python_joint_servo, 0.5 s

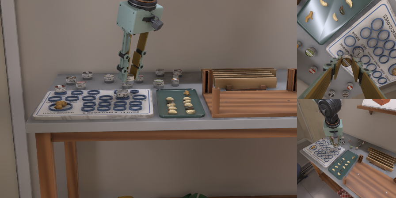R joints 61 53 88 25 45 57, 535 -700 90, 24 19 -95, -68 73 -2, 37. Torso joints 165. Camera -1024 -741 472, 96 -1 -29, -2 -100 -1
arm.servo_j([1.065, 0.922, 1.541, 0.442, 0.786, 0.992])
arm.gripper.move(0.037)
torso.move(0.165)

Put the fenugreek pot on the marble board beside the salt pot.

arm.servo_j([1.058, 0.877, 1.720, 0.454, 0.708, 0.845])
arm.gripper.move(0.035)
